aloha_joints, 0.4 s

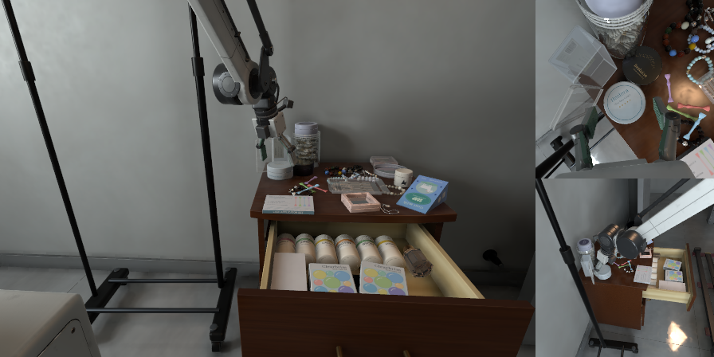R joints 19 57 134 -4 70 11, 837 -293 192, 31 -17 -94, -49 -87 0, 97. Torso joints 94. Base. Camera 0 -345 441, 93 10 -35, 9 -100 -3
[0.331, 1.003, 2.346, -0.065, 1.216, 0.193, 0.77, 0.094, 0.000, 0.000, 0.000]

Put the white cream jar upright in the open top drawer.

[0.332, 1.075, 2.377, -0.068, 1.216, 0.202, 0.77, 0.094, 0.000, 0.000, 0.000]
